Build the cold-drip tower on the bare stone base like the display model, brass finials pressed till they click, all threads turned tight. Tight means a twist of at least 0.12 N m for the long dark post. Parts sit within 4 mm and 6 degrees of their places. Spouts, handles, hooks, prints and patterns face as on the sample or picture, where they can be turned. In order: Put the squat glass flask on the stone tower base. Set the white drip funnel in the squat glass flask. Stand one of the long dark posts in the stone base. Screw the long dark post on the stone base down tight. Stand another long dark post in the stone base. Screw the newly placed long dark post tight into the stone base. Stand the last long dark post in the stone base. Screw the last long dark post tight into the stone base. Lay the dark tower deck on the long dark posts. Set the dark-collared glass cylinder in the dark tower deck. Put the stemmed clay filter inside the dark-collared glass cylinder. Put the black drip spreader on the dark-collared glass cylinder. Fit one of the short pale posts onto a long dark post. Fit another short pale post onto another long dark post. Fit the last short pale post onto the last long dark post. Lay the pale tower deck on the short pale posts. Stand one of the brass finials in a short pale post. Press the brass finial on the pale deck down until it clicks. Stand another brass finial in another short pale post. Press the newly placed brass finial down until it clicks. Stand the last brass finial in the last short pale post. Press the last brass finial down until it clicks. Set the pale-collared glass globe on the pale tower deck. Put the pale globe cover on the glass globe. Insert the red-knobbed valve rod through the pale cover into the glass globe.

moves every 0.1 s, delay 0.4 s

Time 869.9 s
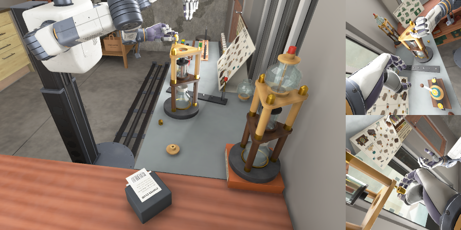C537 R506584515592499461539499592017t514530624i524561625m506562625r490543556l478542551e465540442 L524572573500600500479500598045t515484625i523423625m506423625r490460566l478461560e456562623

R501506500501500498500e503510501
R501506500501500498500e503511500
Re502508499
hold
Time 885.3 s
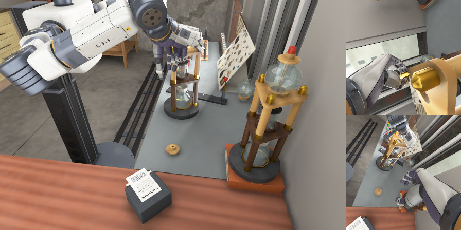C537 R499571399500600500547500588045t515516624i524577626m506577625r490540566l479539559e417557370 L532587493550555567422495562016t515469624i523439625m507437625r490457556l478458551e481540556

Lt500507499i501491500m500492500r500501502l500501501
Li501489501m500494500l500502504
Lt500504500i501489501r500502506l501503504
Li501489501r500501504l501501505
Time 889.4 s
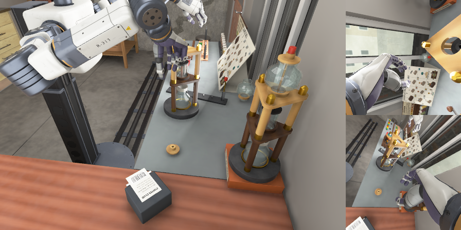C537 R499571400500600500547500588045t515516624i524577626m506577625r490540566l479539559e417557370 L533567523540577550422500562033t515477625i524429626m507429625r490459565l479461559e472537594

hold
hold
B500501497
B500504487
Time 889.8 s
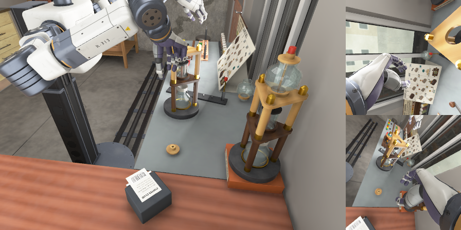C537 R499572399500600500547500588045t515516624i524577626m506577625r490540566l479539559e417557370 L533565526540577550422500562033t515477625i524429626m507429625r490459565l479461559e471536595

B500509471
B500515454
B499519442
B498522432
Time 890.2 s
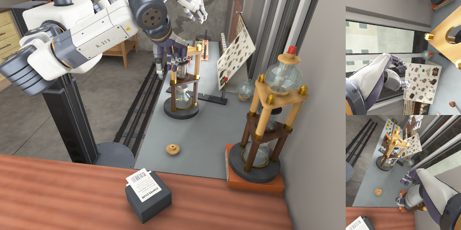C537 R498572399500600500547500588045t515516624i524577626m506577625r490540566l479539559e416557370 L534565525540577550422500562033t515477625i524429626m507429625r490459565l479461559e472536595

B497523427
B496523427
B495522430
B495519438
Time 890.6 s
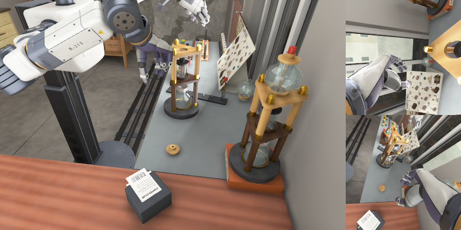C537 R480572388500600500561500579045t515516624i524577626m506577625r490540566l479539559e395557372 L536565506548577543433500574033t515477625i524429626m507429625r490459565l479461559e486536585

B495515449
B496510463
B498506480
hold
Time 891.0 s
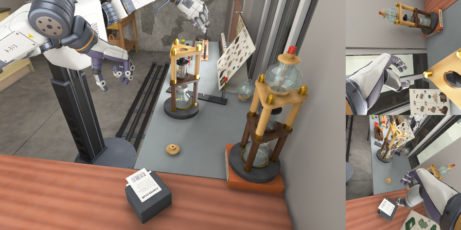C537 R454572379500600500576500565045t515516624i524577626m506577625r490540566l479539559e367557380 L532565484555577532449500586033t515477625i524429626m507429625r490459565l479461559e499536571

hold
hold
hold
hold
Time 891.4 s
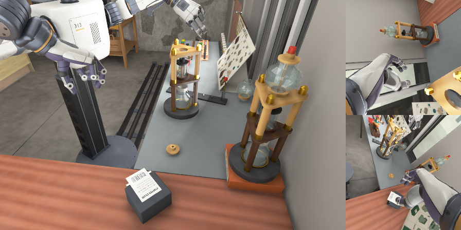C537 R444571377500600500580500559045t515516624i524577626m506577625r490540566l479539559e358557385 L529565476558577528456500590033t515477625i524429626m507429625r490459565l479461559e503536565

hold
hold
hold
L505504503t500511500i500488500m500488500
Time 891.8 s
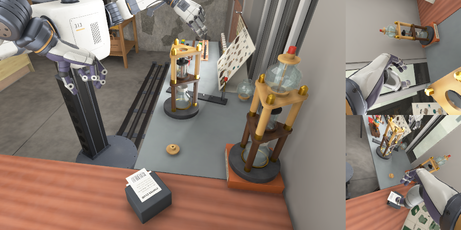C537 R444572377500600500580500560045t515516624i524577626m506577625r490540566l479539559e358557385 L530565476558577528456500590033t515477625i524429626m507429625r490459565l479461559e503536566

L512508506t500518500i500482500m500482500
L524513513500501501500
L535517519
L544518524499501501500
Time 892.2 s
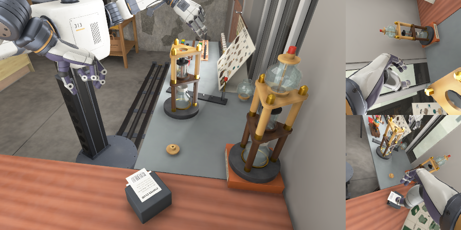C537 R444572377500600500580500560045t515516624i524577626m506577625r490540566l479539559e358557385 L530566476558577528456500590037t515479625i524427626m507427625r490459565l479461559e503537566

L547517526499501501500e501516526
L547515526499501501500e500515524
L547515526e499513521
L548516526500501501500
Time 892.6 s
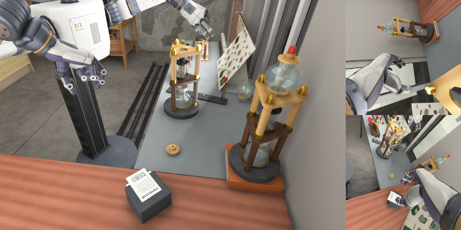C537 R444572377500600500580500560045t515516624i524577626m506577625r490540566l479539559e358557385 L540571482557577528456500590068t515495625i524412626m507412625r490459565l479461559e505543574

L548518526500502501500
L548519526
L546521525499501500500
L545523525499501501500
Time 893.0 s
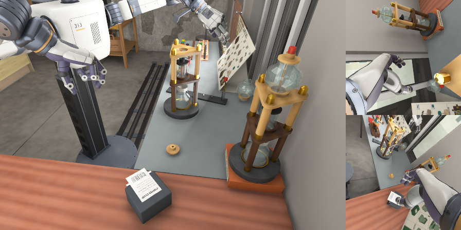C537 R444572377500600500580500560045t515516624i524577626m506577625r490540566l479539559e358557385 L560577492556578526457500590069t515495625i524412626m507411625r490459565l479461559e505548582

L544526523e501511501
L541530522
L540534521499501500500
L536539519
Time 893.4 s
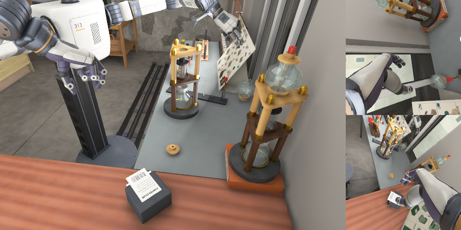C537 R444572377500600500580500560045t515516624i524577626m506577625r490540566l479539559e358557385 L581587504555580525459500591069t515495625i524412626m507411625r490459565l479461559e505555585

L533542518499501501500
L528547515500501501500
L523549512500501501500
L517552509
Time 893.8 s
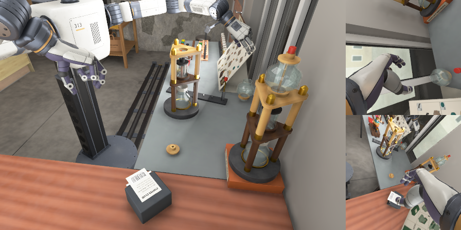C537 R444572377500600500580500560045t515516624i524577626m506577625r490540566l479539559e358557385 L595598511555580524460500592069t515495625i524412626m507411625r490459565l479461559e506561582

L512552507500501500500e502525486
L507547504499502500500e501521488
L504539502
L502527501
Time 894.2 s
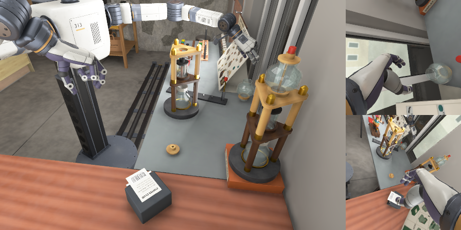C537 R444572377500600500580500560045t515516624i524577626m506577625r490540566l479539559e358557385 L606617517554581523461500592069t515495625i524412626m507411625r490459565l479461559e508571577

R500500500 L500517500500500500500
L500507500
hold
hold
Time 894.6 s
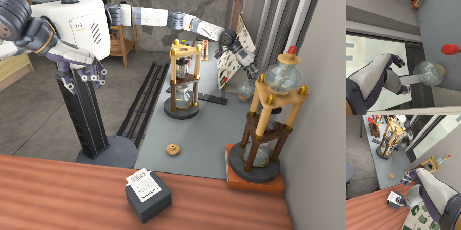C537 R444572377500600500580500560045t515516624i524577626m506577625r490540566l479539559e358557385 L609636518554582521463500593069t515495625i524412626m507411625r490459565l479461559e508578572

L499504500
L499509500
L499515500
L500518500t500496500i500504500m500505500
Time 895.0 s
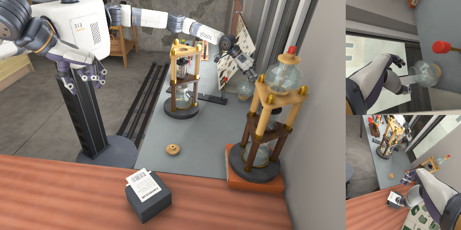C537 R444572377500600500580500560045t515516624i524577626m506577625r490540566l479539559e358557385 L609638518554582521463500593069t515495625i524412626m507411625r490459565l479461559e508580572

L500517500
L500512499t500496500i500504500m500505500
L500505500t500496500i500504500m500505500
Li500504500m500505500
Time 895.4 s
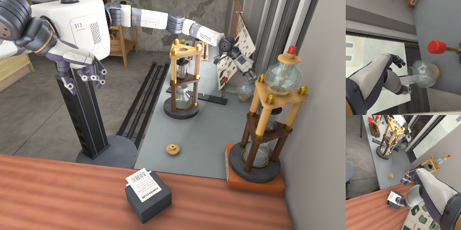C537 R444572377500600500580500560045t515516624i524577626m506577625r490540566l479539559e358557385 L609643518554582521463500593068t515495625i524412626m507412625r490459565l479461559e507582571

Lt500496500i500505500m500505500
Lt500496500i500505500m500505500
Lt500496500i500505500m500505500
Lt500501500i500505500m500499500
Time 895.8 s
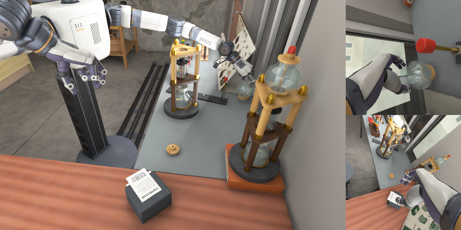C537 R444572377500600500580500560045t515516624i524577626m506577625r490540566l479539559e358557385 L609646518554582521463500593056t515490625i524418626m507419625r490459565l479461559e507584569

Lt500496500i499502500m500501500
Lt501488499i499504499m500505499r500500498l500499498
Lt501480497i499507499m499509498r500500497l501500497
L500496500t501480497i499508499l501499497
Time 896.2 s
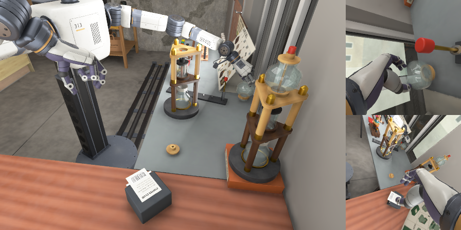C537 R444572377500600500580500560045t515516624i524577626m506577625r490540566l479539559e358557385 L609646518554582521463500593051t515488625i524422626m507423625r490459565l479461559e507584569

L500489499t501480497i499511499m500510498r500500497l501499497
L497476497i499512498m500511497r500500497
L489461494500500500500l500500498
L481450491i499511498r500499497l500500498e500467526
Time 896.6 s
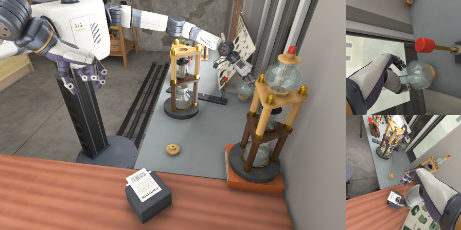C537 R444572377500600500580500560045t515516624i524577626m506577625r490540566l479539559e358557385 L609646518553582521463500593049t515486624i524422626m506423625r490459563l479461557e507584570

L474447491e498467529
L470448491500501501500r500499497l500499498e496470527
L468450492500503501500e494475526
L467449494500504500500
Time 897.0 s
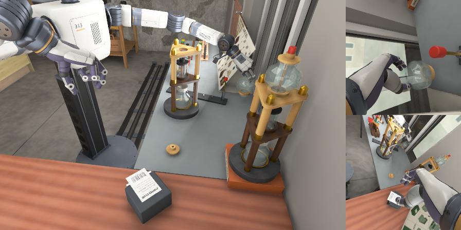C537 R445571377500600500580500560045t515516624i524577626m506577625r490540566l479539559e358557385 L604630516554582521463500593048t515487625i524423626m506424625r490459559l479460554e507576576

L465451497500504500500r500499499l500499499
L464451498500503500500
L464452499500503501500
L463453500500503501500
